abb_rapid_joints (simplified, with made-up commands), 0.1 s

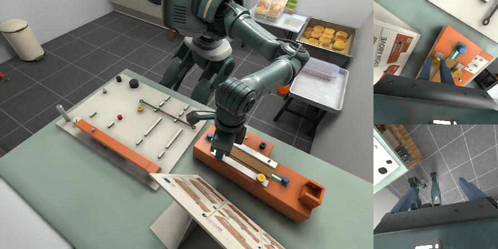R joints 147 49 -115 110 -50 97 -125, 357 -214 268, 0 0 -100, 0 -100 0, 110. L joints 59 84 -47 82 -96 102 117, 390 577 84, 0 2 -100, -86 -51 -1, 22. Torso joints 251. Base. Camera 649 726 561, -41 -46 -79, -77 64 2
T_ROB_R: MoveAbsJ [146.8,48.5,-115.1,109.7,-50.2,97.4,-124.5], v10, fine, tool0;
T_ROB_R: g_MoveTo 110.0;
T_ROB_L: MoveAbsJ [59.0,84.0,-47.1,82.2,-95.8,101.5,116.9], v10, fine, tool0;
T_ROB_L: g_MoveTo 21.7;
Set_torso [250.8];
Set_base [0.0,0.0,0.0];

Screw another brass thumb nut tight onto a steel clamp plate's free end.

T_ROB_L: MoveAbsJ [58.7,84.0,-46.8,82.3,-95.9,101.5,88.5], v20, fine, tool0;
T_ROB_L: g_MoveTo 0.3;
Set_base [0.2,-0.1,0.0];
